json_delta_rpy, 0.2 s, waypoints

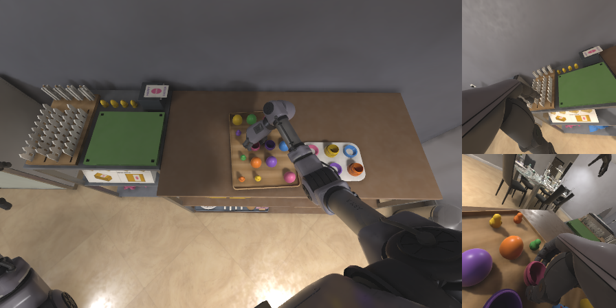R 488 -311 35, 0 0 -100, 9 100 0, 43, tips 15 17 125, 23 75 126, 5 75 126, -11 40 66, -27 37 59. L 594 426 366, 0 0 -100, -100 0 0, 96, tips 15 12 123, 26 -105 124, 5 -106 125, -16 -106 122, -40 -102 103. Camera 210 -28 851, 33 -19 -92, -49 -87 0

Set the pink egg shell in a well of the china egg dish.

{"right": {"position": {"x": -0.3, "y": -0.7, "z": 4.5}, "rotation": {"roll": 0.1, "pitch": 0.2, "yaw": -0.3}, "grip": 0.29, "thumb": {"thumb_x": 0.7, "thumb_y": 11.4, "thumb_z": -1.5}, "index": {"index_x": -0.1, "index_y": -3.5, "index_z": -0.8}, "middle": {"middle_x": 0.0, "middle_y": -4.5, "middle_z": -1.4}, "ring": {"ring_x": 0.0, "ring_y": 0.0, "ring_z": -3.0}, "little": {"little_x": 0.0, "little_y": 0.0, "little_z": -3.0}}, "left": {"position": {"x": 0.2, "y": -0.2, "z": 0.0}}}
